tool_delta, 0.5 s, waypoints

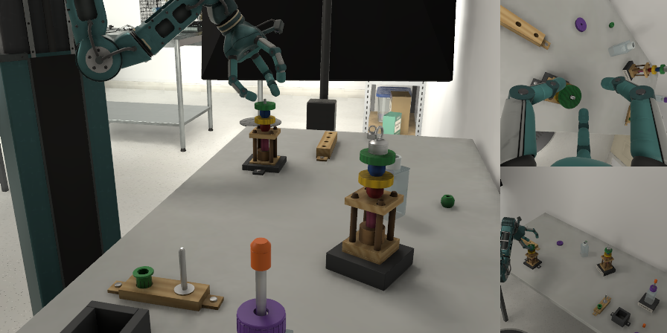R 37 192 1074, 45 76 -46, -34 -32 -88, 64, tips 0 -40 152, 35 20 153, -35 20 152. Base. Camera 372, 0 33 94, 100 1 0

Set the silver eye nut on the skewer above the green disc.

R500499500500500500501t500499500i500500500m499500500 B500500616
